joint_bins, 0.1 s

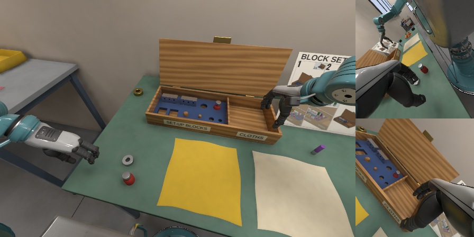R joints 98 56 -87 117 -117 70 -125, 520 -214 164, 0 0 -100, 99 17 0, 70, tips 15 4 124, 21 89 126, 4 89 125. L joints -20 52 42 133 103 -94 -49, 270 333 106, 1 -5 -100, -26 96 -5, 42, tips 15 -18 124, 21 -75 126, 4 -75 125. Torso joints 300. Base. Head 12 48. Camera 148 17 494, 66 14 -74, 21 -98 0

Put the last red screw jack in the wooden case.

128 128 128 128 128 128 128 187 128 128 128 128 128 128 128 128 128 128 128 129 128 128 128 127 113 128 128 128 128 128 128 128 128 128 128 129 107 128 128 128
